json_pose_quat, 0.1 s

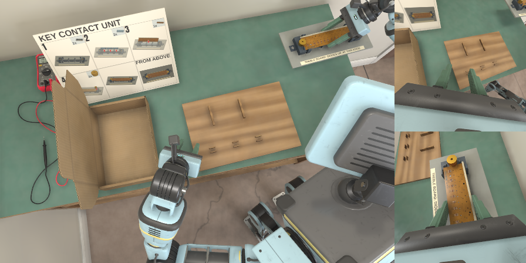R 573 -378 133, 20 62 -76, 95 -30 0, 53. L 504 277 199, 39 -53 -75, -76 -65 6, 40. Base. Camera 353 355 1049, 20 -14 -97, -55 -83 1
{"right": {"position": [0.573, -0.378, 0.133], "rotation": [0.203, -0.757, -0.554, -0.280], "gripper": 0.053}, "left": {"position": [0.504, 0.277, 0.199], "rotation": [0.172, 0.855, -0.381, 0.307], "gripper": 0.040}, "base": [0.000, 0.000, 0.000]}

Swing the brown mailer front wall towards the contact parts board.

{"right": {"position": [0.548, -0.405, 0.152], "rotation": [0.209, -0.742, -0.571, -0.282], "gripper": 0.043}, "left": {"position": [0.546, 0.309, 0.183], "rotation": [0.126, 0.887, -0.303, 0.324]}}
